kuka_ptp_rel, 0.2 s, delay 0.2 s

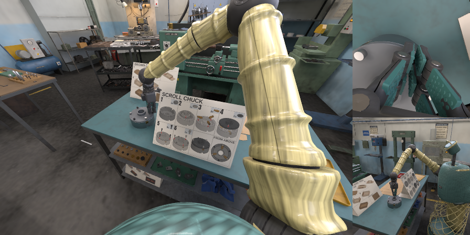R joints 134 17 33 97 -44 -55 -53, 775 -97 85, 1 1 -100, -100 -9 -1, 5. Torso joints 555. Base. Head -20 40. Camera 130 -30 553, 72 -27 -64, -35 -94 0

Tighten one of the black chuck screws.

PTP_REL {A1 1.49, A2 -3.00, A3 -3.28, A4 0.09, A5 4.51, A6 1.74, A7 12.71}
GRIP(17.8)
